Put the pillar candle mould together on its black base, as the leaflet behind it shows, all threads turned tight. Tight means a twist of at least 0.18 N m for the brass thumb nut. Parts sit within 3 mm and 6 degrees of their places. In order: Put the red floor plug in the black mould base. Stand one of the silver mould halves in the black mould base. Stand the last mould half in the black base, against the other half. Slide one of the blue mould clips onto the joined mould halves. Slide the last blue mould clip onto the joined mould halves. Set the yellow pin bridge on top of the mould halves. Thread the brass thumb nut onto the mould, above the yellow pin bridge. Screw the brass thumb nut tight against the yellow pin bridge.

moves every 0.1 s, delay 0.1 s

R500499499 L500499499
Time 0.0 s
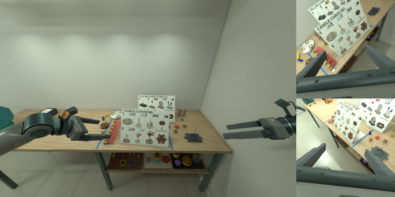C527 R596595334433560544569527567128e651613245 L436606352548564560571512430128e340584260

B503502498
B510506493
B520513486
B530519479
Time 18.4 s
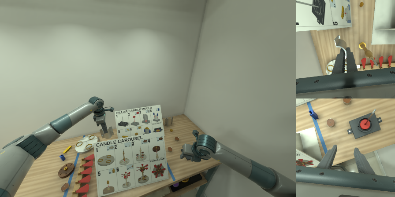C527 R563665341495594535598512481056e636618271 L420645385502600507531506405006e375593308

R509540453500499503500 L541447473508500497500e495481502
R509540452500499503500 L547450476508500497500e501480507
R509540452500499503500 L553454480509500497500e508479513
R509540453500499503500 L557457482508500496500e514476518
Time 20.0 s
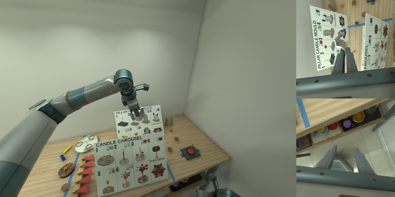C527 R569697305487593535596520483056e648620236 L484592367513591538534533412006e397561327

hold
hold
hold
hold
L498499498
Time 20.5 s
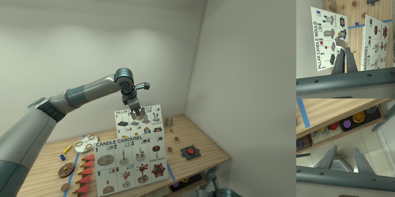C527 R569696305487593535596520483056e648620236 L485591367513591539534533412006e398559327

hold
hold
R499500500
L499499499
hold
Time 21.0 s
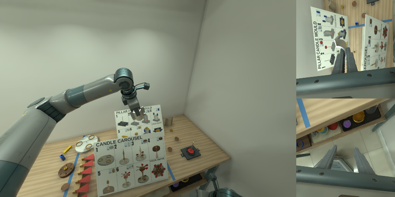C527 R569696305487593535596520483056e648620236 L485591367513591539534533412006e398559327

hold
B503499497
B511496486
R500499499 B523490471
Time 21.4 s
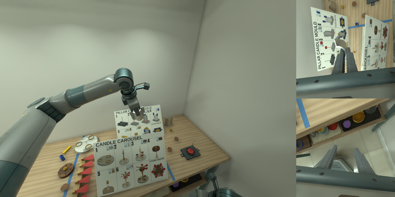C527 R570696306487593535596520483056e649621237 L485591367513591539534533412006e398559329

B534485457
L504502504500500501500 B543480447
B549478439
B552476436
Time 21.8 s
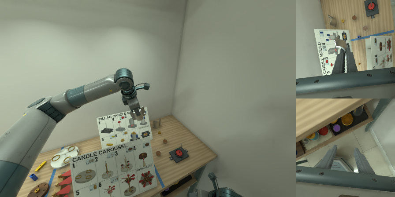C527 R569696306487593535596520482056e649621236 L485592368513591539534533412006e398560327

B550477437
B545479442
B537483451
B527488464
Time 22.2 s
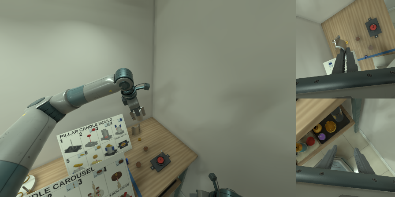C527 R569697304486593534596521483056e648620235 L485592366513591539534533412006e397559326

B516493479
hold
R497498498500500500500
R498498499
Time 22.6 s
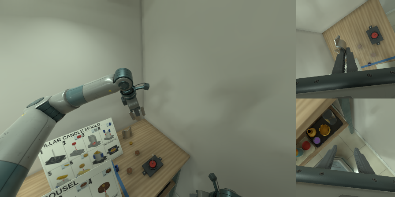C527 R569696305486593535596521483056e648620235 L484591366513591539534533412006e397559327

hold
hold
hold
hold
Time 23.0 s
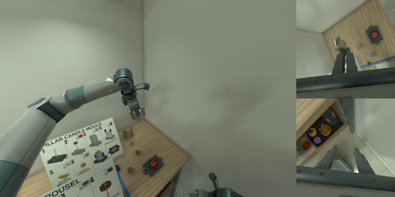C527 R569696306486593534596521482056e648620236 L485592367513591539534533412006e397559327

hold
hold
hold
hold
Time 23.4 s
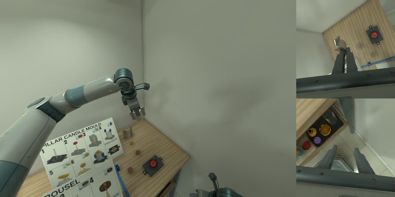C527 R569696306486593534596521483056e649620236 L485592367513591539534533412006e398559327

hold
L501501497
L504505494499499500500
L510514488497498500500
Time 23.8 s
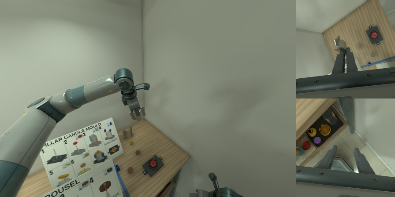C527 R569696306486593534596521483056e649620236 L485592366513591539534533412006e398560327

L517523482495497500500
Re499501501 L526535473491496501500e523503509
L533543466487494502500e532504512
L536549461484491503500
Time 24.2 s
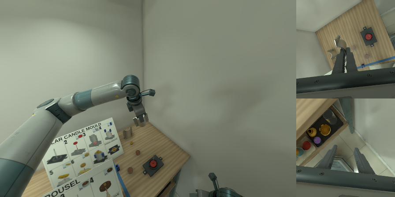C527 R569696306486593534596521483056e649620236 L492601360511594532537527411006e403562329

L537551460483490503500
L535554462483489503500
L533556464484489503500
L530559468486489503500
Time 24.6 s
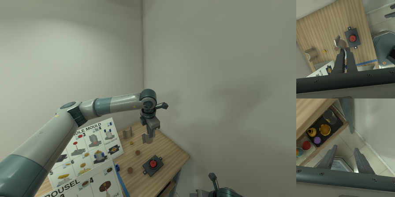C527 R569696306486593534596521483056e648620236 L505620347504599513547510413006e417568333

L526561473489490503500
L519562482493491501500
L511560491497492500500
L503553499499494499500
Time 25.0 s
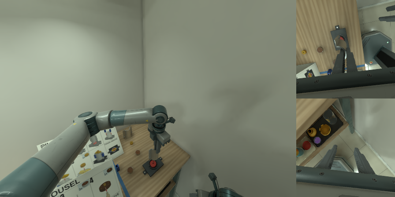C527 R569696305486593534596521483056e648620236 L514642339499600500558501418006e429582334

L497543503500496500500
L495532505
L495524505501499500500
L496516504
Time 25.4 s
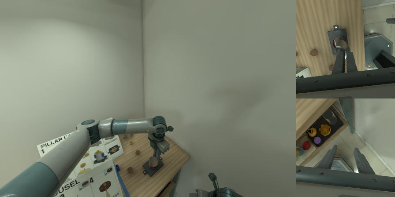C527 R569696305486593534596521483056e648620236 L514657340499600500561500421006e430592331

L497509502
L497504501
hold
hold
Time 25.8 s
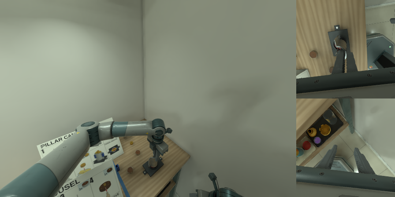C527 R569696306486593534596521483056e648620236 L513661341500600500562501421006e429594331

hold
L499499499500501500500
L499500500
L498501501500503500500
L498503502500503500500
L498505502
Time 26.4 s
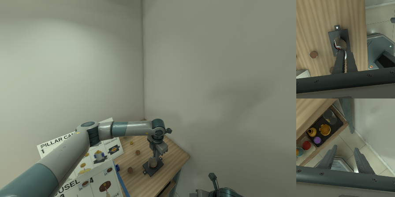C527 R569696305486593534596521483056e648620236 L513661341500600500561500420006e428594331

L498507500500501499500
L499508499
L499508499
L500506499500500500500
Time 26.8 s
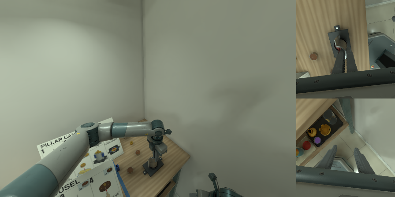C527 R569696305486593534596521483056e648620236 L512665342500600500559500419006e428596330

L500503499
hold
L499500499
hold
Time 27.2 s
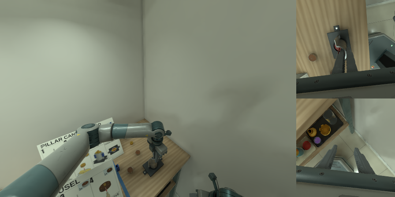C527 R569696306486593534596521483056e648620236 L513666342500600500559500419006e428597330

hold
L499499499500500500510
L499499499500500500508
hold
hold
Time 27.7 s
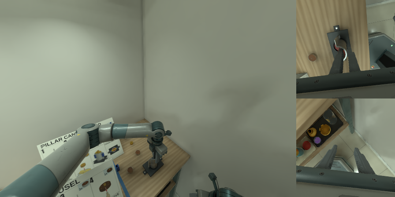C527 R569696306486593534596521483056e648620236 L513666342500600500559500419014e428597330

L499497499
L499494499
L499487499
L499479499
L499471499
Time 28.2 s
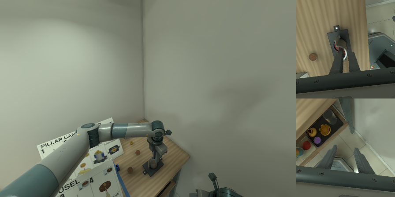C527 R569696306486593534596521483056e648620236 L513664342500600500559500419014e428595330

L499464499
L492466507
L481474521
L468485535500499500500
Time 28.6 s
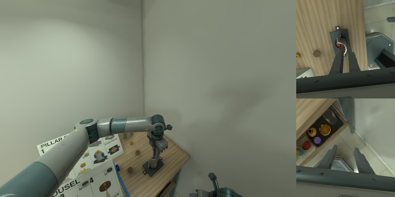C527 R569696306486593534596521483056e648620236 L511652343500600500559500419014e426588332

L459489546
L455491552500498500504
L453490554500498500500
L454490553500497500505
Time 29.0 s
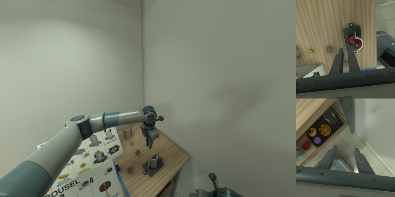C527 R569696306486593534596521483056e648620236 L500649357500600500560500420018e419585331

L454489553
L454490553501497500504
L453491554
L453494554501497500500
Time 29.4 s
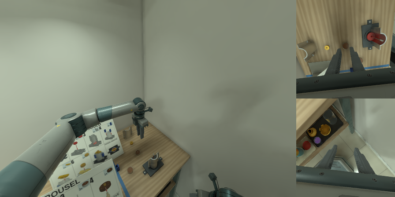C527 R569696305486593534596521483056e648620236 L482645378500600499562499422027e411580331

L452499553
L454507550501498500500
L455515547501498501500
L462521538501498501500
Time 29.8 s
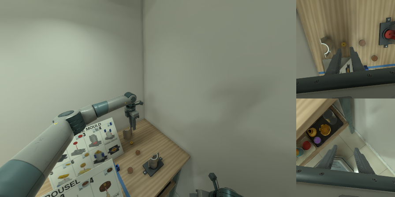C527 R569696305486593534596521483056e648620236 L466646397501600499564499424027e413578331

L472523527
L484520515
L492515506
L496509501
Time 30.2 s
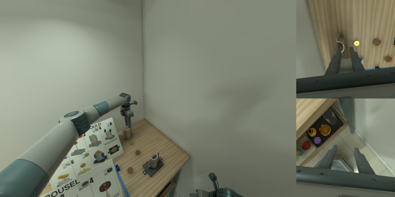C527 R569696305486593534596521483056e648620236 L458653406500600499566499424027e417580332

hold
hold
hold
L500503499
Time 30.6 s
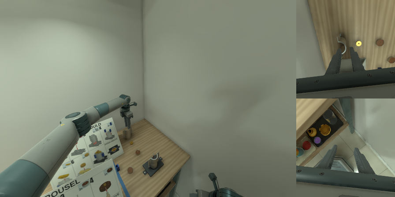C527 R569696305486593534596521483056e648620236 L457655407500600500566500424027e417581332

L500508499
L500518500501499500500
L499524500
L499527499
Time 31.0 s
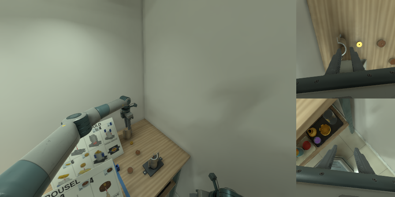C527 R569696305486593534596521483056e648620236 L457661407500600500566500425027e418584331

L499525499
L499519499
L500513499
L500507498
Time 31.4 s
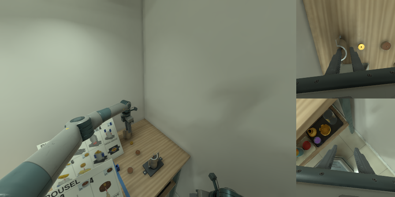C527 R569696305486593534596521483056e648620236 L457668407500600500566500425027e420588331

hold
L499499499
hold
hold
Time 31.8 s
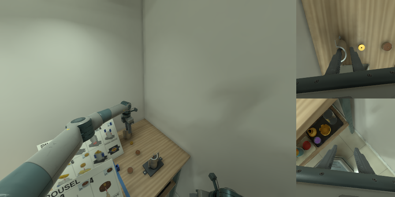C527 R569696305486593534596521483056e648620236 L457669407500600500566500425027e420588331

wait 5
L499498498
hold
hold
L499499498499500500473
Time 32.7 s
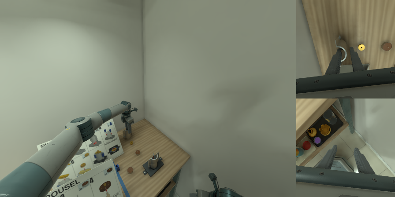C527 R569696305486593534596521483056e648620236 L457669407500600500566500425027e420588331

hold
hold
hold
hold
L499496498
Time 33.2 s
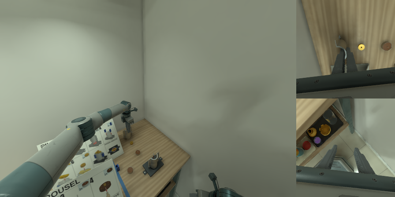C527 R569696305486593534596521483056e648620236 L457669407500600500566500425006e421588331

L499491498500501499500
L500481497500507499500
L502472495500515500500
L507465489501526500500
L513465483500535500500
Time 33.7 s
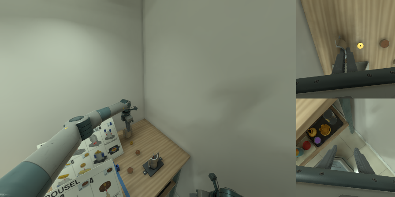C527 R569696305486593534596521483056e648620236 L457663406500600500558500418006e417584331

L518469478500540500500
L520477475499542500500
L521483475500542500500
L521487475500543499500
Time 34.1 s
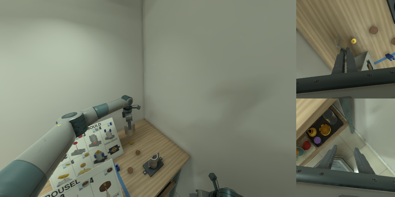C527 R569696305486593534596521483056e648620236 L464653399500600500513500401006e412580331

L520491475499542499500
L520492475499542500500
L520494475500542500500
L520495476500543500500
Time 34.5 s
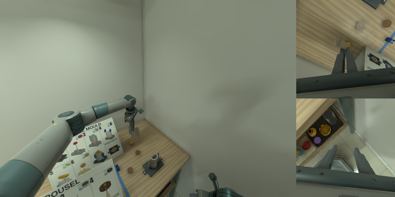C527 R569696305486593534596521483056e649620236 L470650392500600500469500405006e411579331

L519497476500543500500
L519498477499542500500
L519499477500542500500
L519500477500542499500
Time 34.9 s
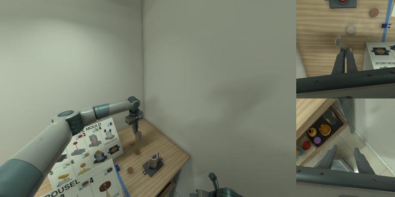C527 R569696305486593534596521483056e648620236 L478649383500600500421500438006e411578331

L519501476500543499500
L519501475499543500500
L520502475500542500500
L521502475500542500500
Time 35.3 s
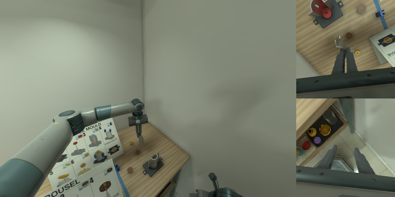C527 R569696305486593534596521483056e648620236 L484650376500600500402500480006e411578331

L521504474500542500500
L521505473500543500500
L523507471500543500500
L524509470500542499500
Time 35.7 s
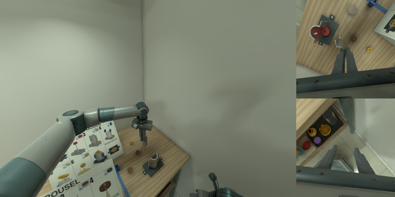C527 R569696305486593534596521483056e648620236 L493652366500600500407500537006e415578332

L524513469499539499500
L522515471499534500500
L519515475500523500500
L514514481500512500500
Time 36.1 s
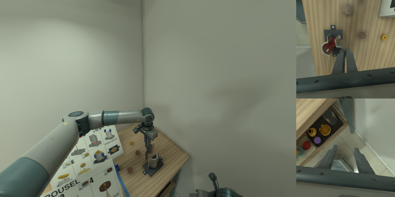C527 R569696305486593534596521483056e648620236 L501656356500600500433500574006e420581333

L509511487
L505507491
hold
hold
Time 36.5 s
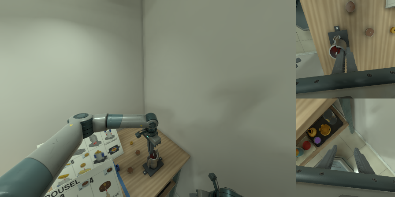C527 R569696305486593534596521483056e648620236 L505661352500600499438500579006e422583332

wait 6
L499500499
L500500499501501500500
L501502498
L502503498501502500500
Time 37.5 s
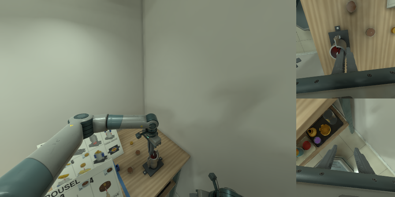C527 R569696305486593534596521483056e648620236 L505661352500600500438500578006e422583332

L501506498
L500508498
L499509499
L499509499
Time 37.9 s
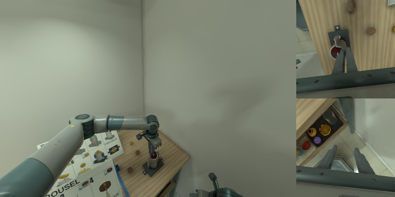C527 R569696305486593534596521483056e648620236 L505663351500600500439499580006e423585332

L499507499
L500504499
hold
hold
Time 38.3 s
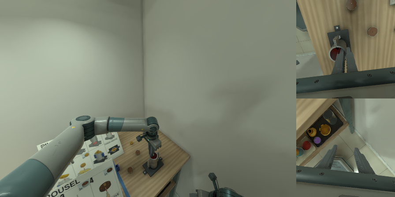C527 R569696306486593534596521483056e648620236 L506666351500600500439500580006e423586332

L499500499500500500510
L499499499500500500508
L499496499
L499490499
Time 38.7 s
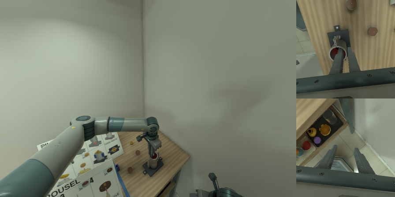C527 R569696306486593534596521483056e648620236 L506666351500600500439500580014e423586332

L499481499
L499473499
L498466499
L494463498500498500500
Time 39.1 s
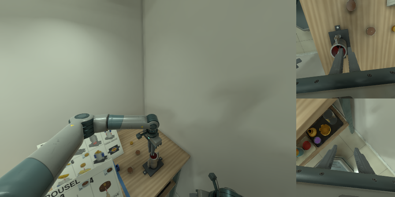C527 R569696306486593534596521483056e648620236 L505658351500600501439500580014e423582333

L476471493500493499500
L455482487500487500500
L438491483500482500500
L431493481499478500500
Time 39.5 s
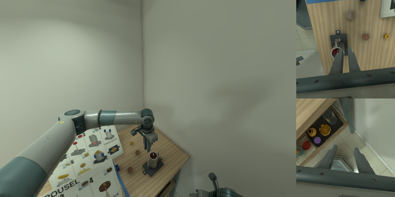C527 R569696305486593534596521483056e648620236 L493650348500600501430499571014e409577331

L428494480499475500500
L428495480499473500500
L428495480499471500500
L428496480499470500500
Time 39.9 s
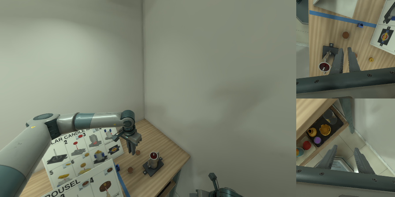C527 R569696306486593534596521483056e648620236 L469648342501600501411500546014e386577320

L428496479499468500500
L428496479500467500500
L428496478500465500500
L428497478499464501500
